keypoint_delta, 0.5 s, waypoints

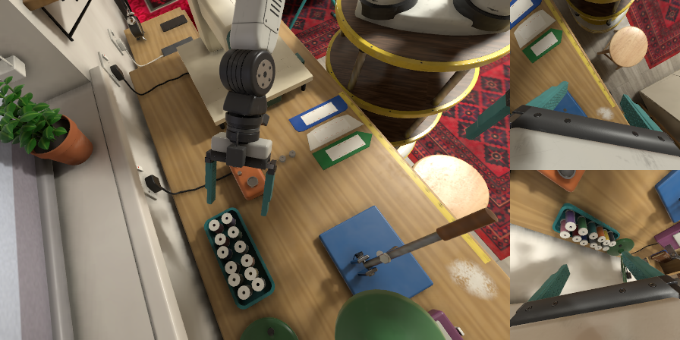R -92 493 141, -17 71 -69, 97 0 -24, 110. L 416 414 221, 0 100 0, 95 0 -32, 110. Camera 686, -10 91 40, 99 11 0

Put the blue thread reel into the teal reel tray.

R501498502501502499501501500 L500501500500499500500499500
